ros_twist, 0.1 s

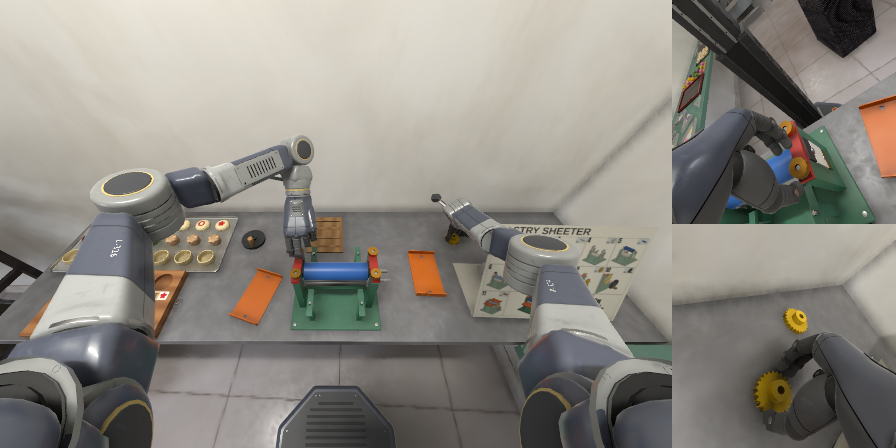R 664 -462 845, 0 0 -100, 50 -86 0, 49, tips 15 15 124, 24 78 125, 6 79 126, -10 40 66, -22 40 59. L 471 102 1047, 0 0 -100, 100 6 0, 40, tips 15 -19 125, 24 -75 126, 6 -75 125, -10 -40 66, -21 -39 59. Base. Head 0 48. Camera 114 -1 1530, 67 0 -75, 0 -100 0

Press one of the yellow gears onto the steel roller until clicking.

right_twist: {linear: {x: 0.000, y: 0.000, z: 0.000}, angular: {x: 0.00, y: 0.00, z: 0.00}}
right_gripper: {position: 0.039}
right_thumb: {thumb_x: 0.005, thumb_y: 0.095, thumb_z: 0.000}
right_index: {index_x: 0.000, index_y: -0.082, index_z: 0.000}
right_middle: {middle_x: 0.000, middle_y: -0.093, middle_z: 0.008}
right_ring: {ring_x: 0.000, ring_y: 0.000, ring_z: 0.000}
right_little: {little_x: 0.000, little_y: 0.000, little_z: 0.000}
left_twist: {linear: {x: 0.000, y: 0.000, z: 0.000}, angular: {x: 0.00, y: 0.00, z: 0.00}}
left_gripper: {position: 0.040}
left_thumb: {thumb_x: 0.000, thumb_y: 0.000, thumb_z: 0.000}
left_index: {index_x: 0.000, index_y: 0.000, index_z: 0.000}
left_middle: {middle_x: 0.000, middle_y: 0.000, middle_z: 0.000}
left_ring: {ring_x: 0.000, ring_y: 0.000, ring_z: 0.000}
left_little: {little_x: 0.000, little_y: 0.000, little_z: 0.000}
cmd_vel: {linear: {x: 0.000, y: 0.000}, angular: {z: 0.00}}
head: {pan: 0.00, tilt: 0.00}
